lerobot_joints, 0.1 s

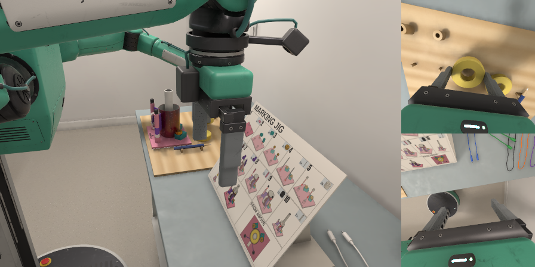R joints 11 112 2 104 115 -97 14, 425 -549 384, 0 0 -100, 0 -100 0, 110. L joints 90 41 -108 80 93 -72 38, 680 296 61, 0 0 -100, -1 -100 0, 79. Torso joints 647. Base. Camera 313 -871 579, 26 86 -44, 96 -28 2
{"right_j1.pos": 11.0, "right_j2.pos": 112.3, "right_j3.pos": 2.0, "right_j4.pos": 104.3, "right_j5.pos": 114.8, "right_j6.pos": -97.0, "right_j7.pos": 14.1, "right_grip.pos": 100, "left_j1.pos": 90.2, "left_j2.pos": 41.0, "left_j3.pos": -107.9, "left_j4.pos": 79.6, "left_j5.pos": 93.2, "left_j6.pos": -72.2, "left_j7.pos": 37.6, "left_grip.pos": 72, "t1.pos": 647.0, "forward.pos": 0.0, "left.pos": 0.0, "turn_left.pos": 0.0}

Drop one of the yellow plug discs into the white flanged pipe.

{"right_j1.pos": 10.9, "right_j2.pos": 112.4, "right_j3.pos": 2.1, "right_j4.pos": 104.3, "right_j5.pos": 114.9, "right_j6.pos": -97.0, "right_j7.pos": 14.1, "right_grip.pos": 100, "left_j1.pos": 94.7, "left_j2.pos": 42.8, "left_j3.pos": -108.1, "left_j4.pos": 83.9, "left_j5.pos": 95.0, "left_j6.pos": -75.3, "left_j7.pos": 39.5, "left_grip.pos": 63, "t1.pos": 646.0, "forward.pos": 0.0, "left.pos": 0.1, "turn_left.pos": 0.0}
